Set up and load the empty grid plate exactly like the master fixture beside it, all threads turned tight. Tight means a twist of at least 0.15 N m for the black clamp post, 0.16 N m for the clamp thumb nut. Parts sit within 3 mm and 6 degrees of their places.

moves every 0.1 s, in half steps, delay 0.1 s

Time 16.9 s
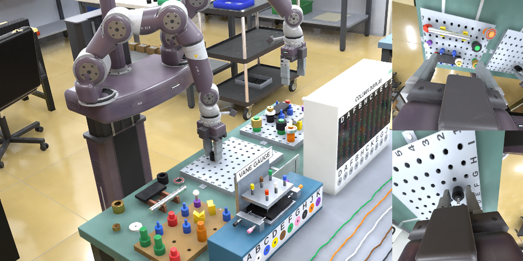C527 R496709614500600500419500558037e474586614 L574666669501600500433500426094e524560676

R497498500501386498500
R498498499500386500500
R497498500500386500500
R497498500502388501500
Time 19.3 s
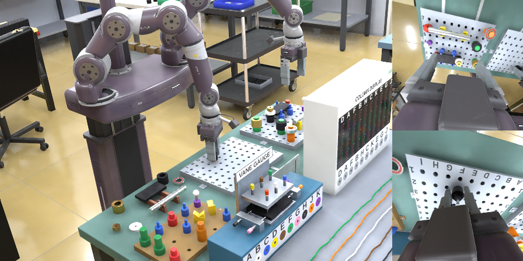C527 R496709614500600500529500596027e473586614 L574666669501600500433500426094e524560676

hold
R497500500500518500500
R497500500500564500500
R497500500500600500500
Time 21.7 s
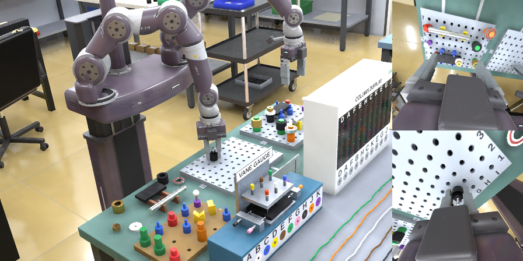C527 R496709614501600500402501518027e474586614 L574666669501600500433500426094e525560676

R498500499497612500500
R498500499500612500500
R498500499500614500500
R498500499499596502500
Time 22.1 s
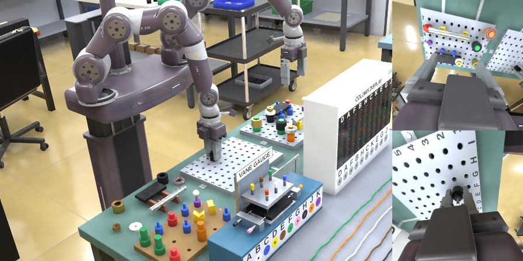C527 R496709614500600500450500587027e473586614 L574666669501600500433500426094e525560676

R498500499500550500500
R498500499498514499500
hold
hold
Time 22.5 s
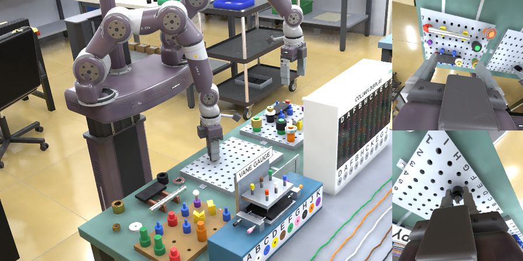C527 R496709614500600500471500596027e473586614 L574666669501600500433500426094e525560676

hold
R498500499500500500510
hold
hold
R497498500498498499500
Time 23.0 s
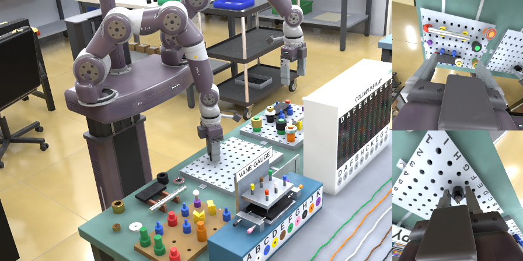C527 R496710614500600500471500596037e474586614 L574666669501600500433500426094e524560676

R496498499498480499500
R496498499500436500500
R496498499502400501500
R496498499502388501500
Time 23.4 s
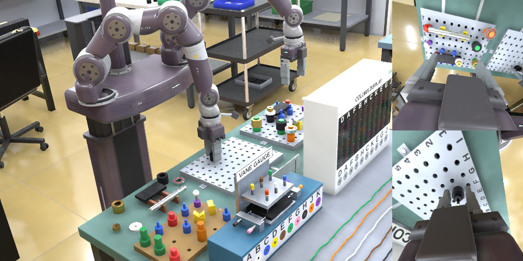C527 R496710614500600500433500575037e474586614 L574666669501600500433500426094e524560676

R497498500500386500500
R497498500501388498500
R497498500503386500500
R497498500502386501500
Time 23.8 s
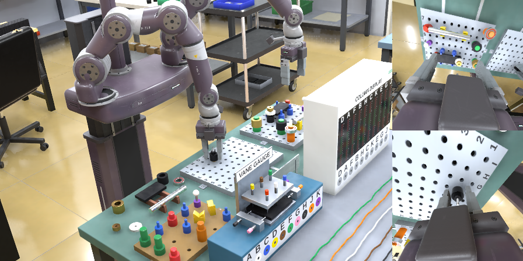C527 R496709614500600500400500496037e473586614 L574666669501600500433500426094e524560676

R497500500500386500500
R498500499500386500500
R498498499500386500500
R497498500502388501500
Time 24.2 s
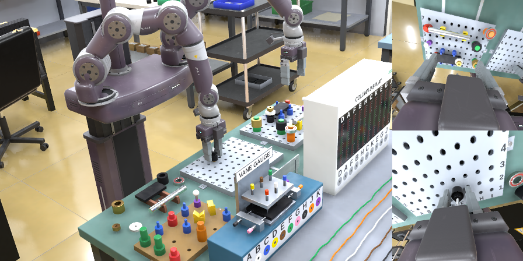C527 R496710614500600500439500420037e474586614 L574666669501600500433500426094e524560676

R497498500502386501500
R498498499501386498500
R497498500501386498500
R496498499500386500500
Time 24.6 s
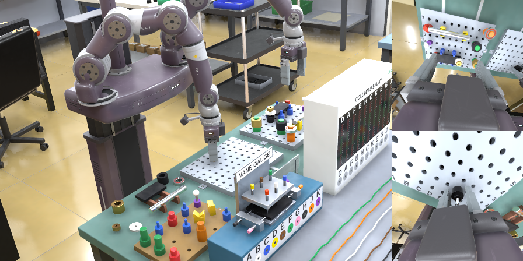C527 R496710614501600500522500403037e474586614 L574666669501600500433500426094e524560676

R497498500500386500500
R497498500500388500500
R497500500500386500500
R498500499500386500500
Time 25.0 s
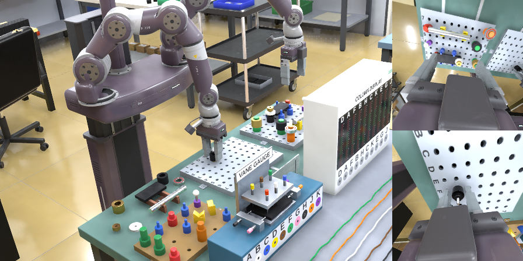C527 R496710614500600500589500455037e474586614 L574666669501600500433500426094e524560676

R498498499500386500500
R497498500502384501500
R497498500502386501500
R498498499501386498500
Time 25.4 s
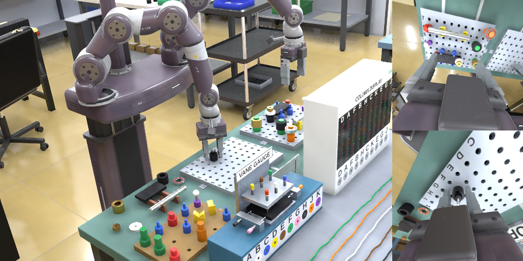C527 R496710614499600500591501540037e474586614 L574666669501600500433500426094e524560676

R498498499501388498500
R496498499500388500500
R497498500500404500487
R497498500500448500500
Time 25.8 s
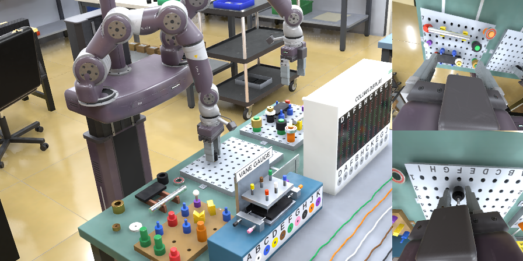C527 R496709614500600499533501594028e474586614 L574666669501600500433500426094e524560676

R497500498500486500500
hold
R497500498500520500496
R497500498500564500500
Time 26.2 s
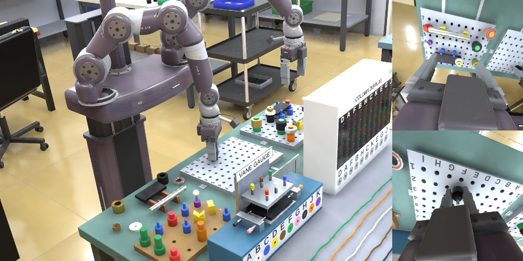C527 R496709614500600499532501595027e474586614 L574666669501600500433500426094e524560676

R497500498500600500500
R497500498498614499500
R497500498498618499500
R497500498498616499500
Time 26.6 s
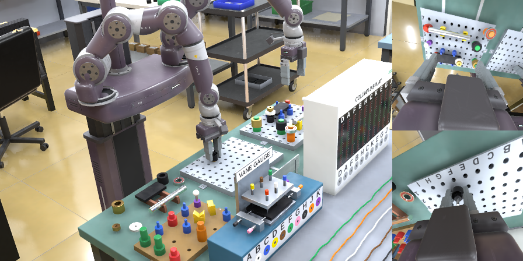C527 R496710614500600500591500542027e473586614 L574666669501600500433500426094e524560676

R497500498498614499500
R497500498497614500500
R497500498497618500500e509500501 Le502502501
R497500498497618500500
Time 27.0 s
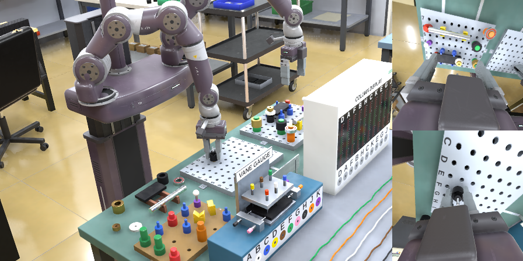C527 R496710614500600500590500457027e474586614 L574666669501600500433500426094e524560676

R496500499497614500500
R496500499497616500500
R496500499500616500500
R496500499498616499500
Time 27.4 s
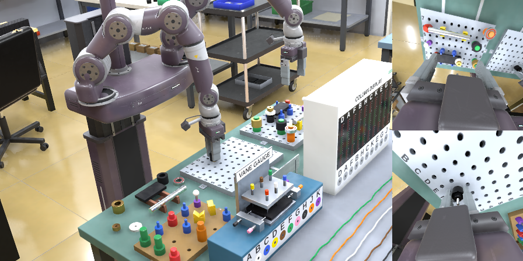C527 R496710614500600500523500403027e474586614 L574666669501600500433500426094e524560676

R496500499497612500500
R496500499499612502500
R496500499499614502500
R496500499497614500500
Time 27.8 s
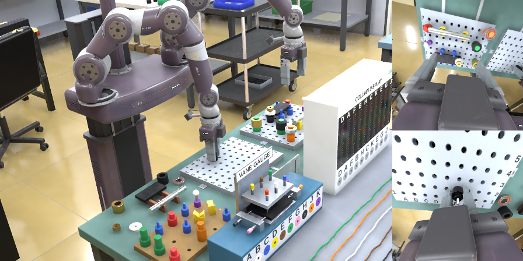C527 R496710614501600500441501419027e474586614 L574666669501600500433500426094e524560676

R496500499497614500500
R496500499499612502500
R496500499499612502500
R496500499499612502500
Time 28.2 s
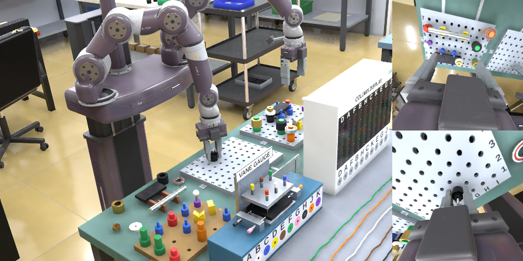C527 R496710614501600500400501493027e474586614 L574666669501600500433500426094e524560676

R496500499499616502500
R496500499499614502500
R496500499499612502500
R496500499499612502500
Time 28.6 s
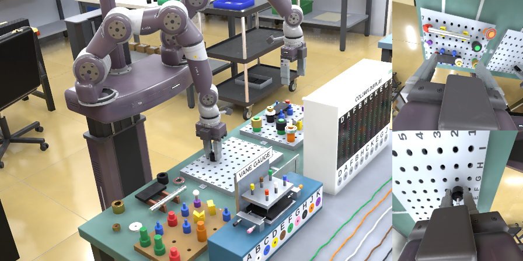C527 R496710614501600500432501573027e474586614 L574666669501600500433500426094e524560676

R496500499499596502500
R496500499499552502500
hold
hold
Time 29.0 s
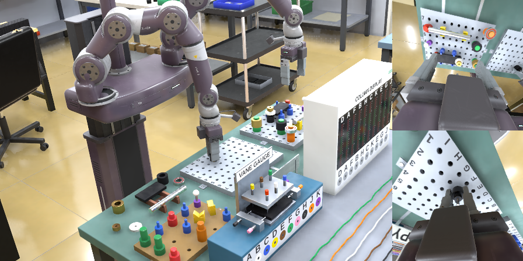C527 R496710614501600500470500595027e474586614 L574666669501600500433500426094e524560676

R496500499499500502510
hold
hold
hold
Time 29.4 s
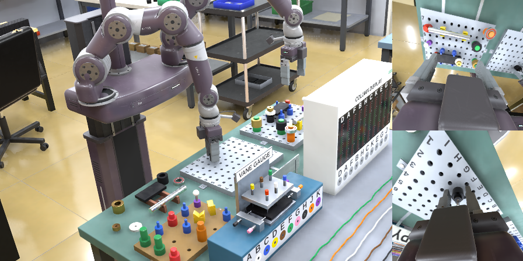C527 R495710614500600499470500595037e474586614 L574666669501600500433500426094e524560676

R500496500500496500500
R500498500500460500500
R498498499501416498500
R497498500501392498500
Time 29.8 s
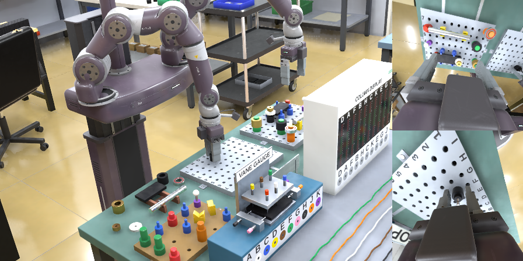C527 R496710614500600499441501580037e474586614 L574666669501600500433500426094e524560676

R497498500500388500500
R498498499500388500500
R498498499500388500500
R497500500500386500500
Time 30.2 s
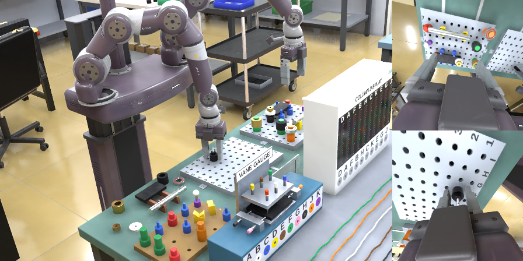C527 R496710614501600499400501506037e474586614 L574666669501600500433500426094e524560676

R497500500500386500500
R497498500500386500500
R497498500500388500500
R497498500500386500500
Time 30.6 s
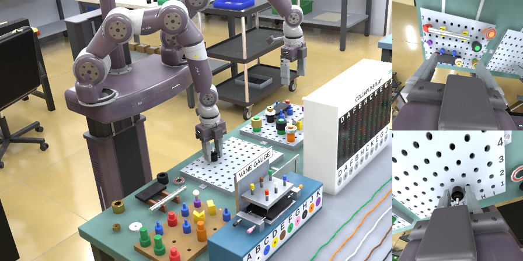C527 R496710614501600499431501427037e474586614 L574666669501600500433500426094e524560676

R498498499500386500500
R498500499500386500500
R497500500500388500500
R497498500500386500500
